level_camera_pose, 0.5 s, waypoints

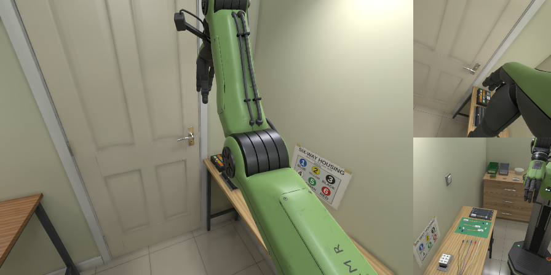R -11 98 506, -8 99 6, -13 -7 99, 96, tips 15 -12 123, 21 106 124, 4 106 125, -13 107 122. Head -3 25. Camera 1536, 0 43 90, 100 0 0
R497524376492599506487493599096t500500500i500500500m500500500r500500500 E500500

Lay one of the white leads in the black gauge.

R515549381488599512496487599096
